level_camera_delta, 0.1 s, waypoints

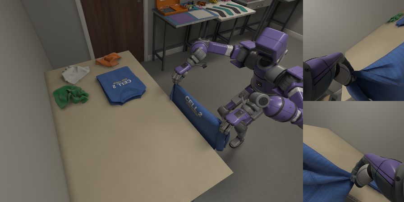R 188 759 889, -23 97 -13, -84 -26 -47, 0, tips 15 46 121, 19 58 125, 5 59 126, -13 53 122. L 391 759 518, -23 96 -13, 84 26 47, 0, tips 14 -46 121, 16 -60 126, 3 -57 124, -13 -53 122. Base. Camera 1697, 1 73 69, 100 -2 0

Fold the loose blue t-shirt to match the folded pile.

R500500500t504526486i500479490m500487494r500500500 L500499500500500500501t505473484i504524490m501508496r500499500 B512500500
